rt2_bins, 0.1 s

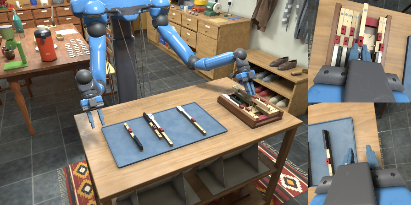R 653 -394 128, 61 1 -79, 2 -100 0, 34. L 735 440 110, 61 -2 -79, -2 -100 0, 12. Base. Camera 1559 -524 775, -78 35 -52, 43 90 -2

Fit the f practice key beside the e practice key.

0 128 128 128 128 128 128 162 128 128 127 128 128 127 255 128 128 128
